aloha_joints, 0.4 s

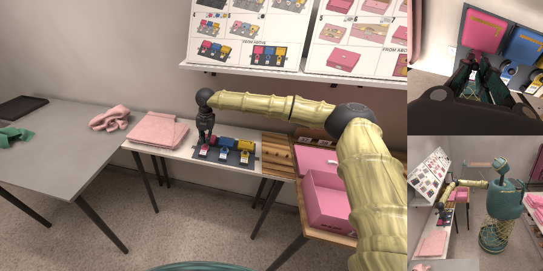R joints 93 23 83 91 93 85 -101, 776 34 72, -1 -1 -100, -20 -98 1, 14. Torso joints 602. Base. Camera 135 5 640, 76 5 -65, 6 -100 0
[1.619, 0.405, 1.452, 1.590, 1.620, 1.479, -1.764, 0.12, 0.602, 0.000, 0.000, 0.000]

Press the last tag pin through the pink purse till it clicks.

[1.616, 0.404, 1.450, 1.590, 1.616, 1.473, -1.763, 0.07, 0.602, 0.000, 0.000, 0.000]
